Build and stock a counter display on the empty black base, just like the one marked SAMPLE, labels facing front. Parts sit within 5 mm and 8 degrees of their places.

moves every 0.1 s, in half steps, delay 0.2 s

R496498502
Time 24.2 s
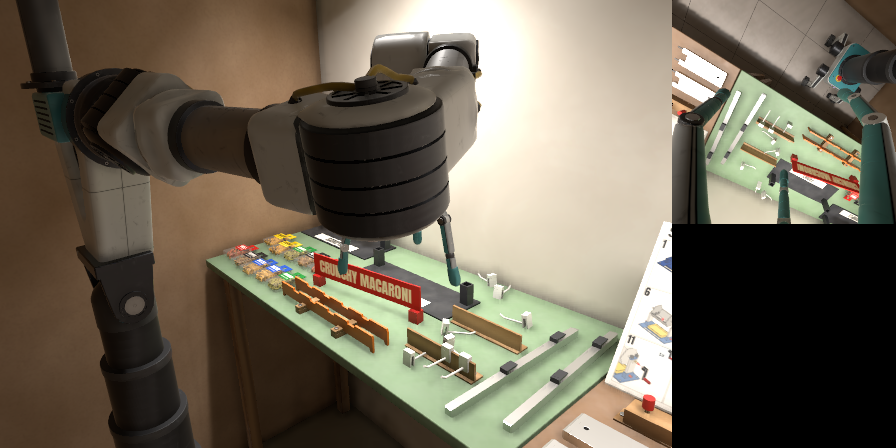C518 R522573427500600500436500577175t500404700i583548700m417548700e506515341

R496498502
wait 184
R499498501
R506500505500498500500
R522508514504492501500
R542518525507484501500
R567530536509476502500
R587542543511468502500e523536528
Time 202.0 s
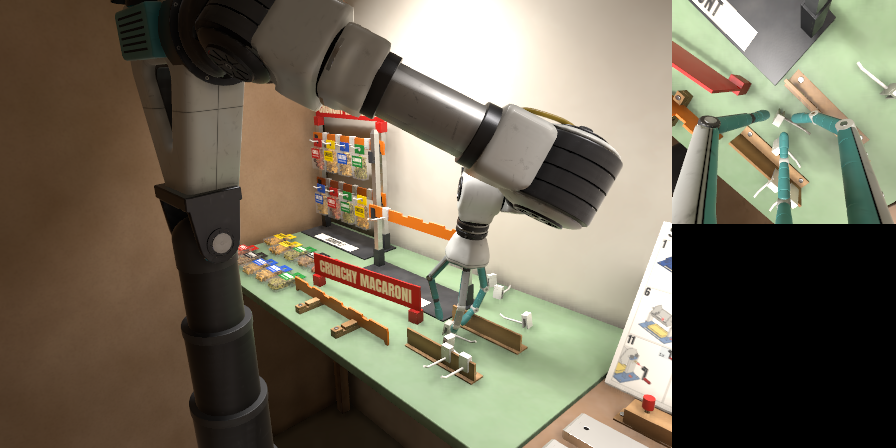C518 R553632477487599509576516437035t500469700i517510700m483510700e560532386

R497504500
R497500500
hold
Ri501500500
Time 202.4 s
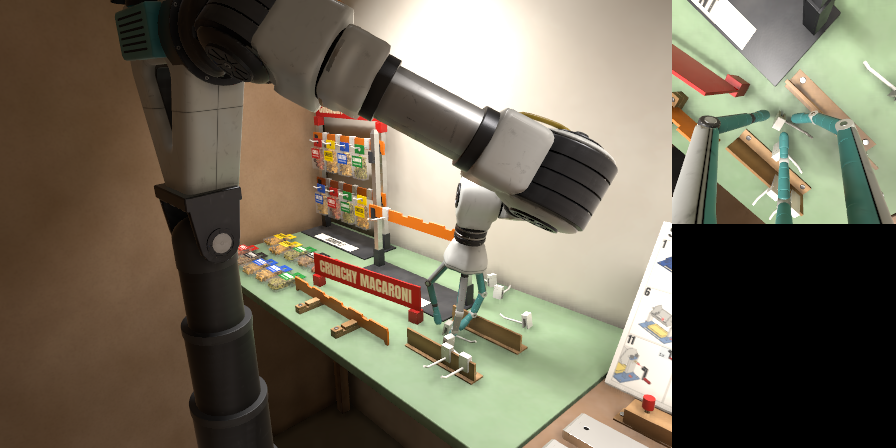C518 R553634478487599510576516437034t500469700i517510700m483510700e559533387

hold
Rt500504501m503498501
Rt500503501i497498501
Rt500504501m504498501
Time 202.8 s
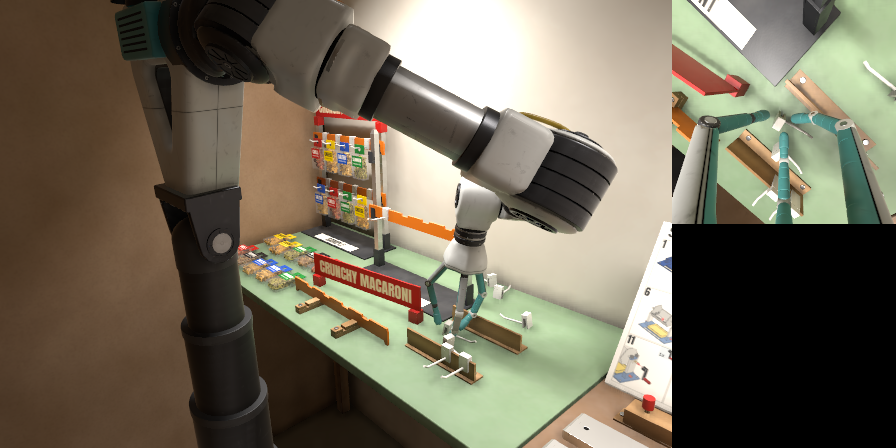C518 R552634478488599510576516437034t500469700i517510699m483510700e559533387

Rt500505500m505497500
Rt500506500m506497499
Rt500506500m506496499
Rt500506500m505497499
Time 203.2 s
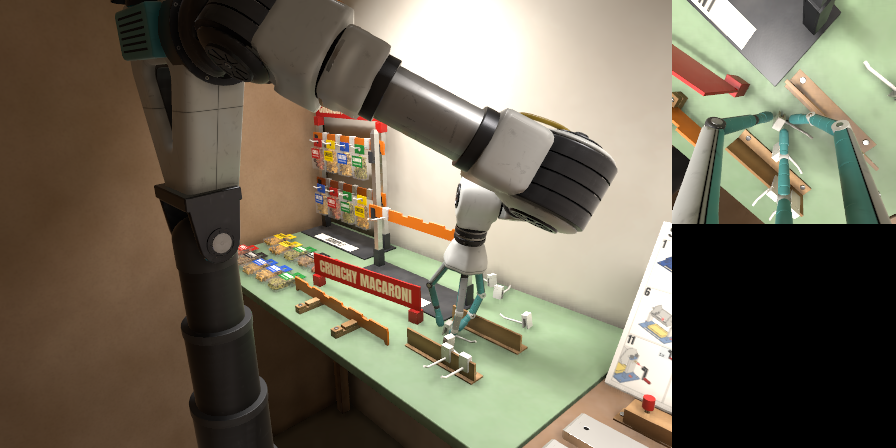C518 R552635478487599510576516437023t500475701i514508700m489507701e559533387

Rt500506499
Rt500507499
Rt500508498m502498499
Rt500508498m502496498
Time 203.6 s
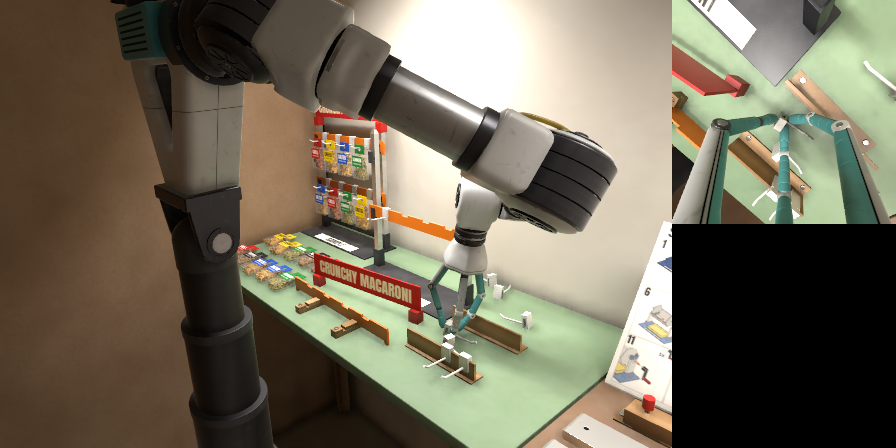C518 R552635478487599510576516437015t500482700i514508700m494505700e559533387

Rt500509497m503494497
Rm503491497
Rt500508498i499499500
Rm503491498
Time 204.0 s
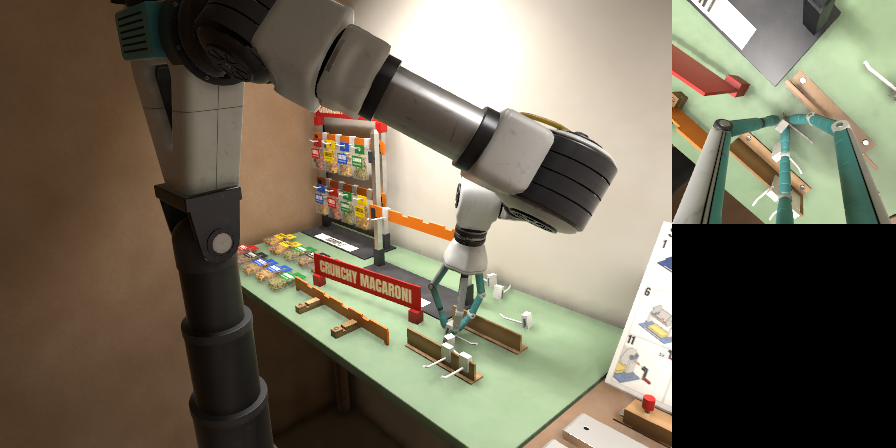C518 R552635478487599510576516437013t500486699i514508701m493506700e559533387

R497494500
R496474502
R495452503500504500500
R483428507500510500500
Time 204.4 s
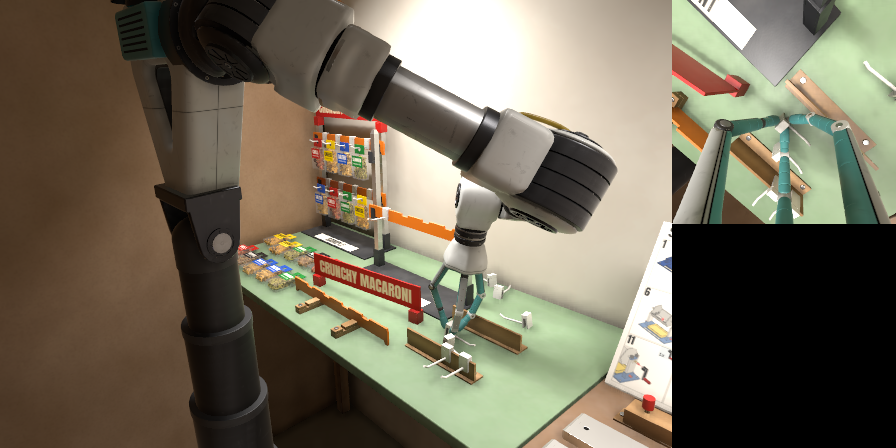C518 R552634478487599510576516437013t500486700i514508701m492506700e559533387

R471412512497520500500
R453394520494530500500
R441380527493542502500
R431368535490552502500
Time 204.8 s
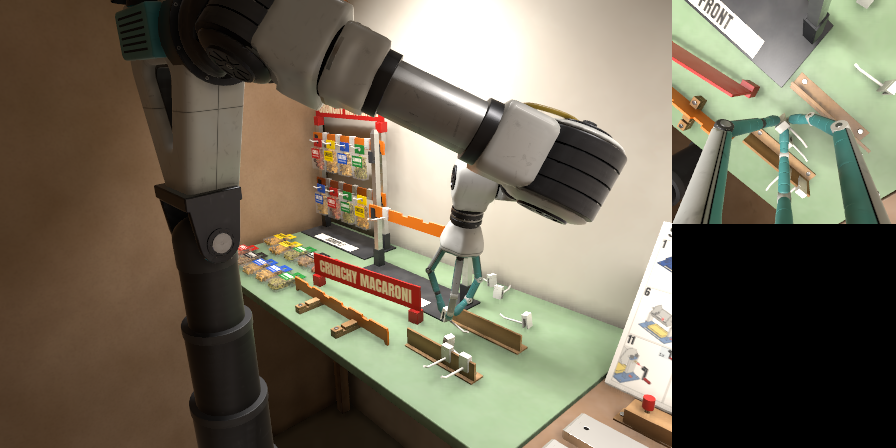C518 R550624479488599510571516432013t500487700i513508701m491505700e560530385

R427362542490558502500
R427364555490562502500
R432368570490566502500
R437376589487572502500e514482620
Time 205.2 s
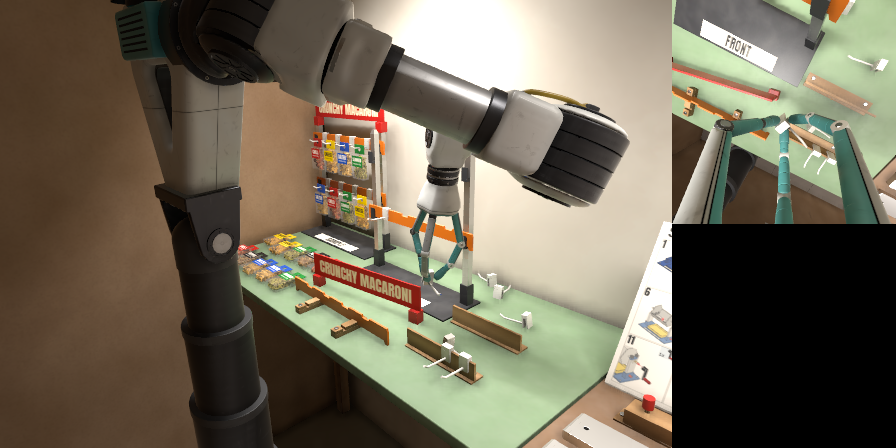C518 R540604484490599509550513414013t500487700i513507701m491505700e563527390

R445384604487576502500
R454398612489576501500
R464412615490572499500
R474430613492568500500
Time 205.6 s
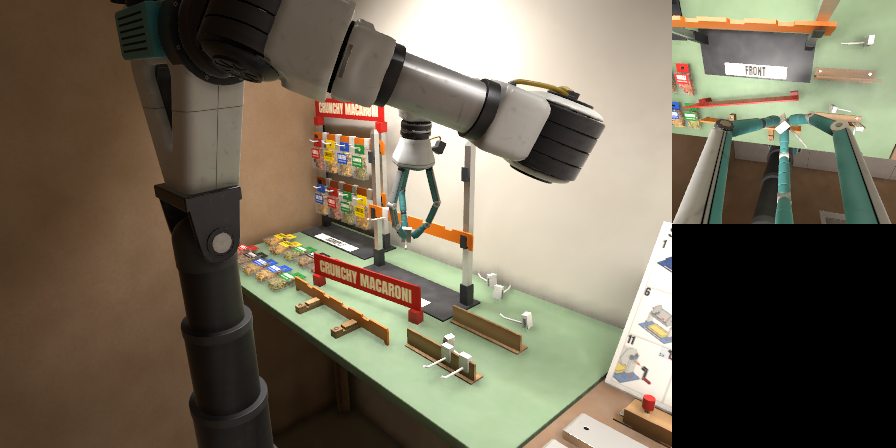C518 R531585498492599507513508401013t500487700i513507701m491505700e565525407

R482448613493566499500
R494470612493564499500
R505488614493562499500
R518508618494562497500
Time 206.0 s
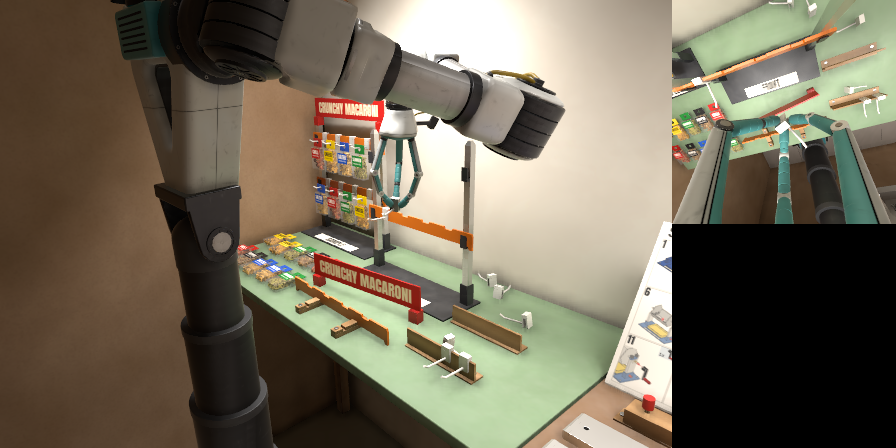C518 R528574516494600504476503403013t500487700i513507701m491505700e563522429

R525522619494560497500
R526530609497554497500
R525534595497546497500
R525540574500536497500
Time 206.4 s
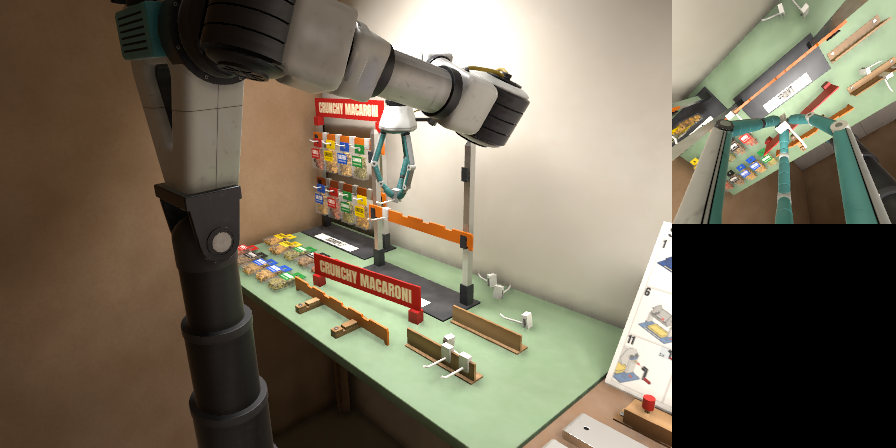C518 R531575534495600502446499416013t500487700i513507701m491505700e557519446

R521544554500526497500
R518544534
R511538521
R506524511
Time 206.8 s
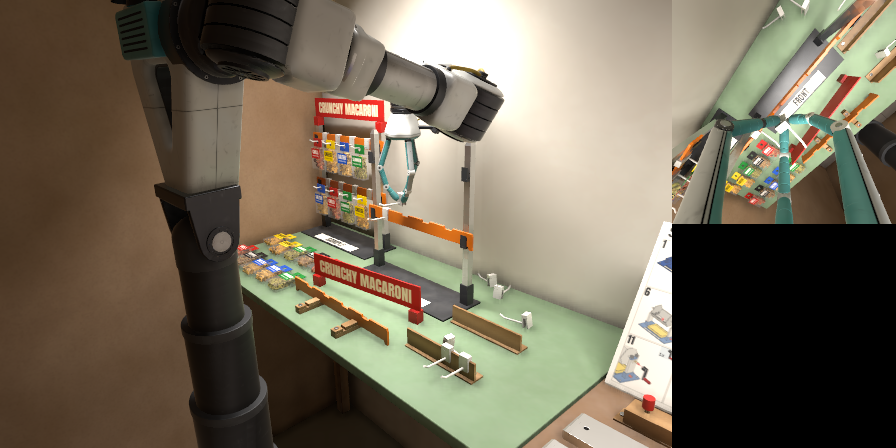C518 R535582546496600501430498428013t500487700i513507701m491505700e551519457

hold
hold
hold
hold
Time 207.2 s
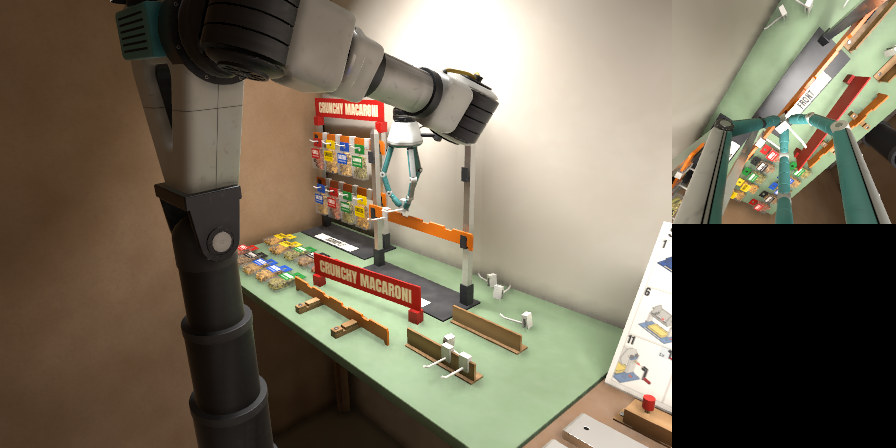C518 R536586548496600501429498429013t500487700i513507701m491505700e549520458

R499500499500494500500
R500500500499486501500
R500502500497480503500
R500502500497478503500
R500502500496478502500
